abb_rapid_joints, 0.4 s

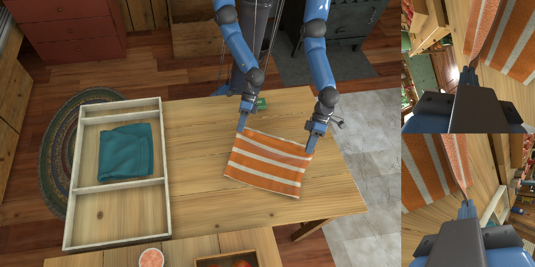R joints -32 23 61 -34 -52 -36, 644 21 149, 68 -9 -72, 72 -11 69, 3. L joints 14 20 64 22 -45 -122, 692 308 148, 68 -10 -72, -72 11 -69, 3. Torso joints 841. Base. Camera 1287 -20 1107, -52 -11 -85, -20 98 0
T_ROB_R: MoveAbsJ [-32.1,22.7,60.5,-34.0,-52.3,-36.0], vmax, fine, tool0;
T_ROB_R: g_MoveTo 2.6;
T_ROB_L: MoveAbsJ [14.0,20.5,63.9,21.6,-45.1,-122.3], vmax, fine, tool0;
T_ROB_L: g_MoveTo 3.1;
Set_torso [840.9];
Set_base [0.0,0.0,0.0];

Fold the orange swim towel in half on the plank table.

T_ROB_R: MoveAbsJ [-34.1,20.4,59.2,-34.9,-51.6,-32.2], vmax, fine, tool0;
T_ROB_R: g_MoveTo 0.0;
T_ROB_L: MoveAbsJ [15.3,17.1,64.1,23.1,-43.6,-125.1], vmax, fine, tool0;
T_ROB_L: g_MoveTo 4.2;
